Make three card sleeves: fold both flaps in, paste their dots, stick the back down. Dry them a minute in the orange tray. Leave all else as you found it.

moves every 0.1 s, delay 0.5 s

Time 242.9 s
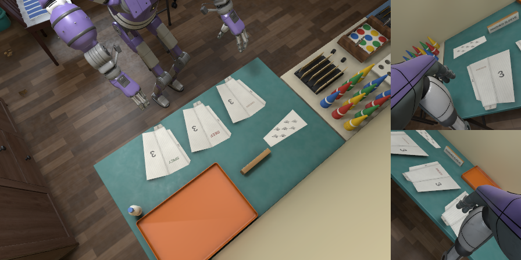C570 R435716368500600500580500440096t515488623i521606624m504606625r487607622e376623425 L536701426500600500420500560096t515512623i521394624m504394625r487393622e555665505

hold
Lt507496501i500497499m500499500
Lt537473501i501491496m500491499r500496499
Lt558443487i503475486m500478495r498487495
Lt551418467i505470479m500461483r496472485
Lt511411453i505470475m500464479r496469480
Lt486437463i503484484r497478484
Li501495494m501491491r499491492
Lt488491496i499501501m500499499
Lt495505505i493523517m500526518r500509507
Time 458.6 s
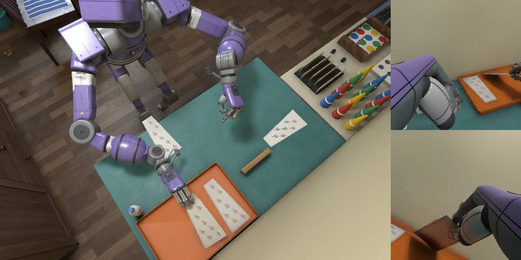C570 R491735264547555431531417454000t515540624i521555624m504553625r488550621e389714327 L526709338473581448444531577000t521456580i518452624m507456574r490460566e542712449

hold
R500504501507500504500t500512496i499495498m501496498
R499507502513500508500t500504499i500498500m500499500r500499500
R499507503514500509500t500501500i500501500m500499500r500501500
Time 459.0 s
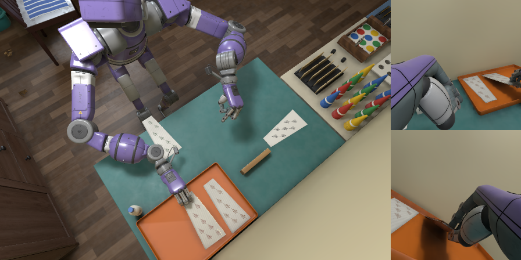C570 R490741265540568439539427443003t514537625i521554624m504555625r487551621e389710326 L526709338473581448444531577000t521456580i518452624m507456574r490460566e542712449

R498507503514500509500t500501500m500500499
R499506502513500509500t500500499i500502500m500501499r500503500
R500505500513500509500t500498499i500503500m500503499r500504500
R501505499513500509500t501493500i500510501m500509500r500511500e512481496
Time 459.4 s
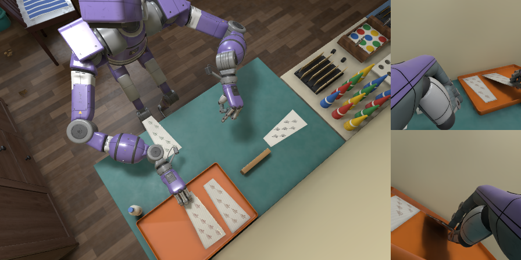C570 R490742266538573443541432440006t514535625i521554624m504556626r487551621e389708325 L526709338473581448444531577000t521456580i518452624m507456574r490460566e542712448

R501504497514500509500t501491500i500511501m500510500r500511500e516480496
R501504497513500508500r500512500
R502503498512500508500
R501501500509500506500t500499500
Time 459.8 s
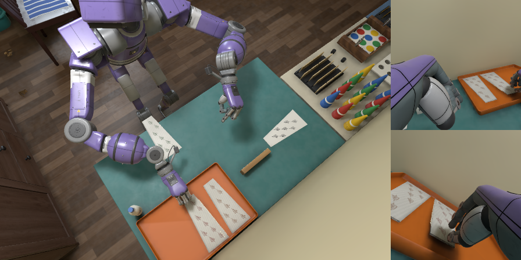C570 R489746267528586458549450428007t514535625i521556624m504557625r487553621e392702323 L526709338473581448444531577000t521456580i518452624m507456574r490460566e542712448

R500497501506500503500
R499491501501500501500
R499483501496500498500
R498481502487501491500
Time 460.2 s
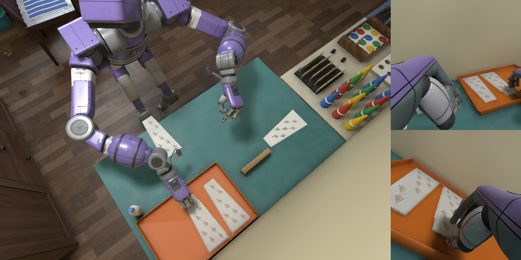C570 R489748267516596475554470421026t515526624i521567625m504567625r487566621e398695322 L526709338473581448444531577000t521456580i518452624m507456574r490460566e542712448

R497483503479501485500
R498485503474500482500e475522503
R499483502474499482500
R501472501474499482500
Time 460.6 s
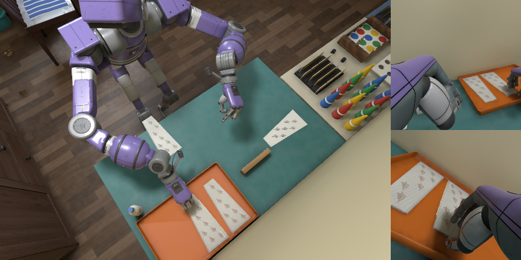C570 R489746267513597481555477420027t515526625i521567625m504568625r487568621e398693322 L526709338473581448444531577000t521456580i518452624m507456574r490460566e542712448

R501460500473500482500
R501454502473500481500e495516505
R500458507475500483500e498512504
R498466522483499488500e495506502
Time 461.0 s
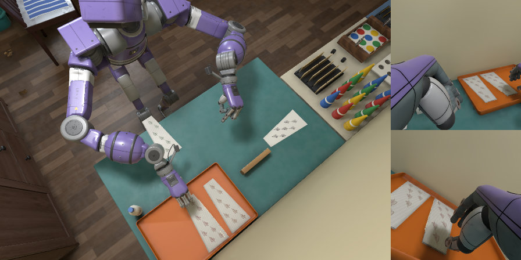C570 R489738267531583453546444431027t515526625i521567625m504568625r487568621e388700323 L525709338472581448444531577000t521456580i518452624m507456574r490460566e542712449

R496475537492499494500e490501501
R494486546499499499500e488499501
R493494551502499502500e489501502
R492499554504498503500e491502502
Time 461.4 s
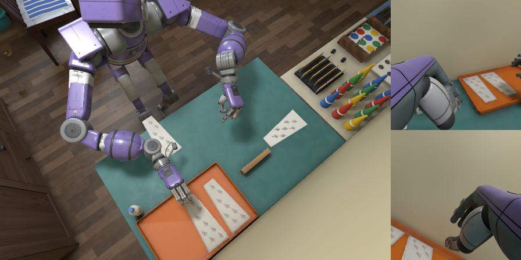C570 R489720267548550428528413458027t515526625i521567625m504568625r487568621e386707325 L526709338473581448444531577000t521456580i518452624m507456574r490460566e542712449

R492500555504498503500e495503502
R492500554504499503500e500504501
R493500550504499503500e505505501
R496501533
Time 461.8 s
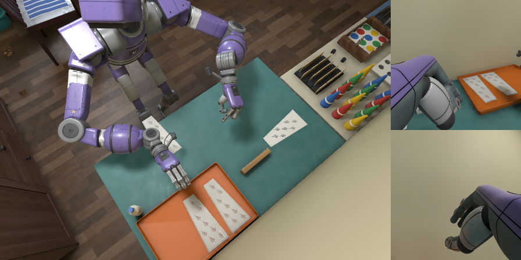C570 R488711282552539424522408468027t515526625i521567625m504568625r487568621e381708326 L526709338472581448444531577000t521456580i518452624m507456574r490460566e542712449

hold
R500501501
hold
hold
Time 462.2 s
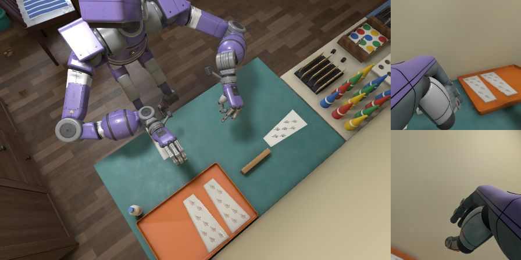C570 R484710305552545428526411463027t515526625i521567625m504568625r487568621e380709326 L526709338473581448444531577000t521456580i518452624m507456574r490460566e542712449

hold
R500500501
R501500501
hold
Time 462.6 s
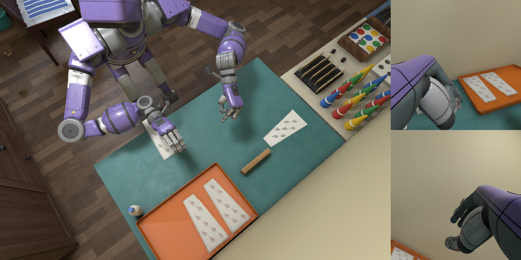C570 R484711311552547429528412462027t515526625i521567625m504568625r487568621e381710326 L526709338473581448444531577000t521456580i518452624m507456574r490460566e542712448

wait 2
B497500500
B489499500
B477497500
B464496500
B453495499
